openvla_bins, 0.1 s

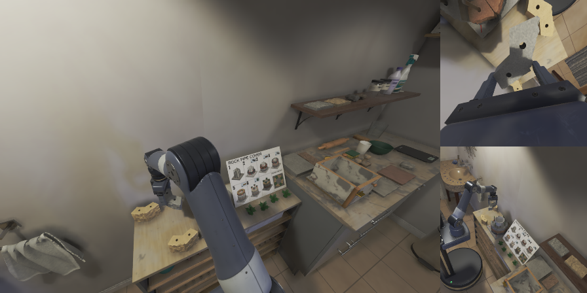R -259 235 714, -1 84 55, 4 55 -83, 78. Base. Camera 829, 0 -84 -54

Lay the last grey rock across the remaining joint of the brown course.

149 123 135 129 153 144 140 128 128 128
